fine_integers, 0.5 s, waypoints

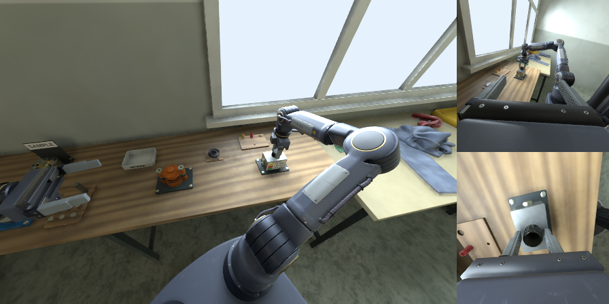R 344 -555 106, 0 0 -100, -86 52 0, 48. L 403 116 361, -20 -98 -7, -97 19 12, 110. Base. Camera 38 -47 675, 57 -39 -72, -57 -82 0
34411,-55505,10636,15453,-27321,-11,4758,40265,11608,36135,11731,-12694,9372,11000,0,0,0

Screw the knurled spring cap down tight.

34463,-55470,10657,27529,-15068,-34,4757,40266,11610,36164,11720,-12690,9379,11000,0,-1,0
